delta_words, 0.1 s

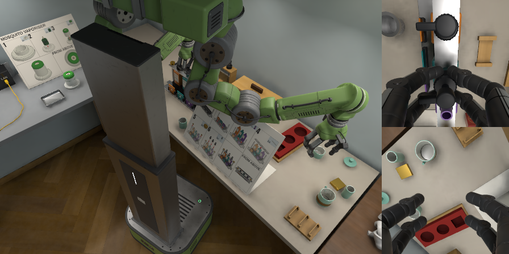R 463 803 599, 0 100 0, -99 0 -10, 56, tips 18 -36 146, 18 36 147, -18 36 147, -18 -36 146. L -21 867 1162, 0 100 0, 78 0 63, 4, tips 19 9 145, 18 -10 146, -18 -11 146, -18 12 146. Base. Camera 1039, -1 75 66, 100 1 0

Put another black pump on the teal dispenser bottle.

R right 0 open 1t500500500i500500500m500500500r500499500 L right 1 down 1 tipaway 0 close 4t500493497i500511496m500512495r500488495 B500500500
